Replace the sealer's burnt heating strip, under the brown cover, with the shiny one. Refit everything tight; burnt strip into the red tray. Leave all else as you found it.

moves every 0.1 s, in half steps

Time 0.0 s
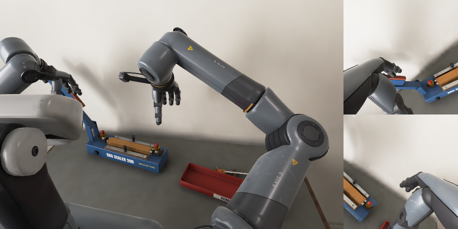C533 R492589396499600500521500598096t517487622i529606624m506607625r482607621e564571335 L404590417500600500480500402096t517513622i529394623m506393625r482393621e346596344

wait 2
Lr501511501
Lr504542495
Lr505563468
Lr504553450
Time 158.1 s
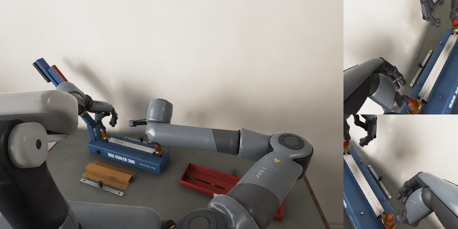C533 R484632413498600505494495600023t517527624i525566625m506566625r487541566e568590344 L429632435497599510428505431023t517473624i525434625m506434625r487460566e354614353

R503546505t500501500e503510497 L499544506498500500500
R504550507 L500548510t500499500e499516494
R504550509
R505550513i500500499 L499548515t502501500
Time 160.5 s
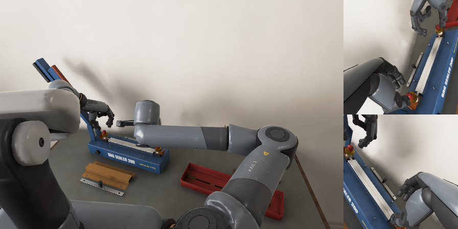C533 R474632410499600504503496600041t517518624i526576625m506575625r487541566e560589351 L425629430499600508416504446025t517474624i525432625m506432625r487460566e351612350

R403536469502524498500 L472506467496536499500
R403536469500526498500e397514560 L475506469498536498500
R402534467500526500500e393514551 L475506469498536498500
R400534467502524500500e385518542 L475504469498538498500
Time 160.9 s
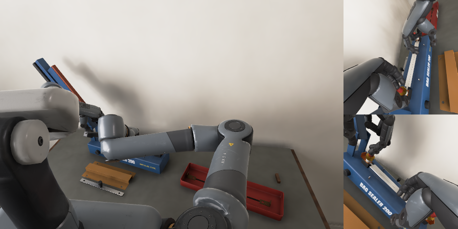C533 R453639403500600505522495597042t517518624i526576624m506576625r487541566e539593363 L419631423502600506405504470025t517474624i525432625m506433625r487460566e348612346

R405538468502524500500e384520530 L474504467496538501500
R418546473500520500500e400498519 L473504469496536501500
R440554479500514500500e422496509 L473506469496536499500
R467546489500508500500e454506504 L475506469496536499500
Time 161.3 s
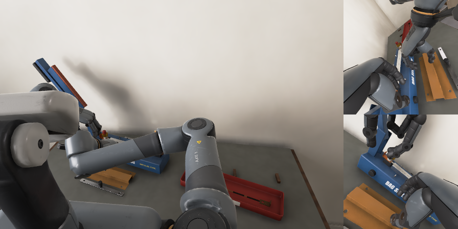C533 R436649397502600505537495593042t517518624i526576624m506576625r487541566e517595368 L413632416504600503400504498025t517474624i525432625m506433625r487460566e347613345

R489532496 L476504468498536498500e497496497
R502518500 L476506468498536500500
L475506471496534501500
L477514472496530501500
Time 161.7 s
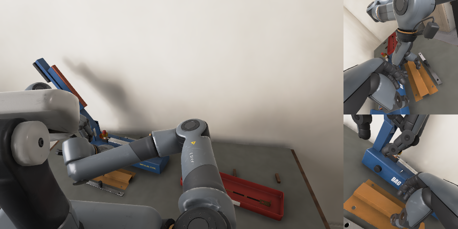C533 R435654396502600505538495592042t517518624i526576624m506576625r487541566e515595368 L408633409505600500403505524025t517474624i525432625m506433625r487460566e346613344

L483520479498526500500
L491526488498516500500
L497524495
L500514498
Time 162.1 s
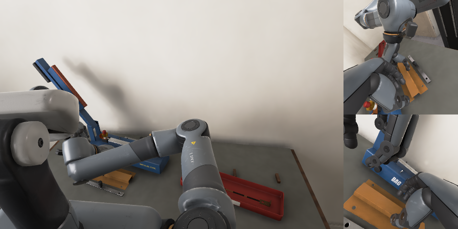C533 R435654396502600505538495592042t517518624i526576624m506576625r487541566e515595368 L406638406505600498407505536025t517474624i525432625m506433625r487460566e346614343

L500506500
L500502500
hold
R500502498
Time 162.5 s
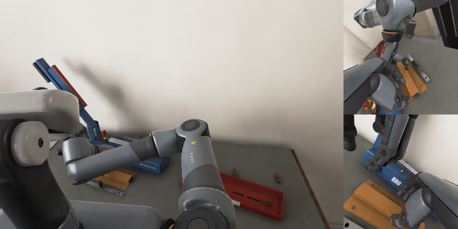C533 R435654396502600505538495592042t517518624i526576624m506576625r487541566e515595368 L406639406505600498407505536025t517474624i525432625m506433625r487460566e346615343

R499512494500498500500
R498522490500494500500
R498528492
R500528498
